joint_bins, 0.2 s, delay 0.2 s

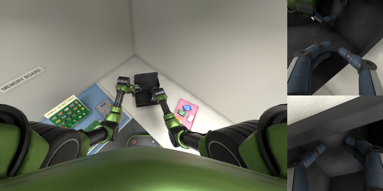R joints -14 4 78 -7 -44 -154, 536 -89 21, -1 17 -98, -100 8 3, 41, tips 0 -30 145, 12 28 146, -12 29 146. L joints -10 9 89 4 -94 -51, 562 48 131, 34 -62 -71, -33 63 -71, 16, tips 0 16 145, 12 -15 147, -12 -18 148. Torso joints 812. Base. Head 0 63. Camera 92 0 938, 45 0 -89, 0 -100 0

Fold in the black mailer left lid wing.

128 127 130 128 126 128 107 128 125 128 128 130 128 128 130 128 142 121 135 129 126 102 49 128 128 128 128 128 128 128 128 128 128 128 128 128 128 128
